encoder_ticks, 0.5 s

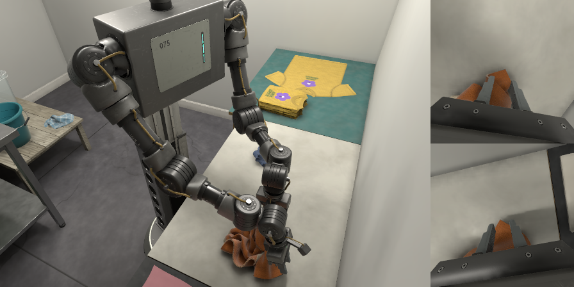R joints 32 -9 -19 52 -6 -68 5, 632 -63 857, 28 9 -96, 38 -93 2, 31. L joints 20 -7 -20 73 -44 -92 -5, 488 55 854, 5 2 -100, 93 35 5, 34. Torso joints 930. Base. Camera 820 -504 1772, -56 50 -67, 69 72 -3
2409,1951,1832,2645,1977,1273,2104,31,2276,1969,1825,2876,1548,998,1994,34,930,0,0,2048

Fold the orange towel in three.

2405,1953,1837,2543,1976,1438,2087,21,2310,1989,1780,2747,1593,1107,1981,24,930,0,0,2048
